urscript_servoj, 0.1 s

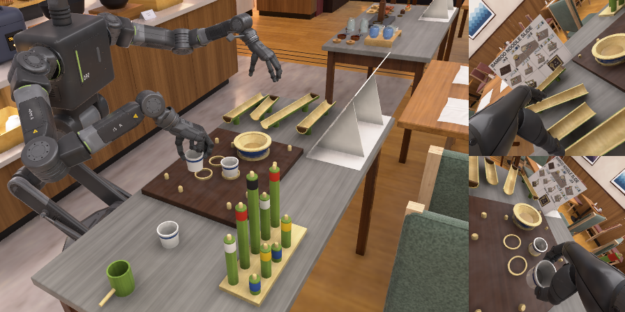R joints 54 47 -49 108 55 -72 21, 515 -190 133, -1 0 -100, 89 46 -1, 49, tips 15 13 124, 23 76 126, 6 77 126, -10 42 56, -22 42 51. L joints 60 47 -35 77 64 -74 -7, 610 353 175, 0 0 -100, -93 36 0, 96, tips 15 12 123, 21 -106 124, 4 -106 125, -13 -107 122, -28 -104 102. Torso joints 255. Base. Camera 961 -1163 801, -26 80 -54, 96 27 -6
servoj([0.9473, 0.8268, -0.8469, 1.8838, 0.9576, -1.2550, 0.3606]) # right
rq_move(126) # right
set_thumb([0.015, 0.013, 0.124]) # right
set_index([0.023, 0.076, 0.126]) # right
set_middle([0.006, 0.077, 0.126]) # right
set_ring([-0.010, 0.042, 0.056]) # right
set_little([-0.022, 0.042, 0.051]) # right
servoj([1.0464, 0.8162, -0.6045, 1.3464, 1.1193, -1.2866, -0.1256]) # left
rq_move(0) # left
set_thumb([0.015, 0.012, 0.123]) # left
set_index([0.021, -0.106, 0.124]) # left
set_middle([0.004, -0.106, 0.125]) # left
set_ring([-0.013, -0.107, 0.122]) # left
set_little([-0.028, -0.104, 0.102]) # left
set_torso([0.255])
set_base([0.000, 0.000, 0.0000])

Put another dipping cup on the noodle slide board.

servoj([0.9769, 0.6601, -0.9352, 1.8321, 0.8143, -1.2790, 0.4702]) # right
rq_move(165) # right
set_thumb([0.016, 0.024, 0.123]) # right
set_index([0.023, 0.070, 0.125]) # right
set_middle([0.006, 0.070, 0.124]) # right
set_ring([-0.011, 0.042, 0.056]) # right
servoj([1.0431, 0.8160, -0.6046, 1.3452, 1.1196, -1.2836, -0.1268]) # left
set_torso([0.256])
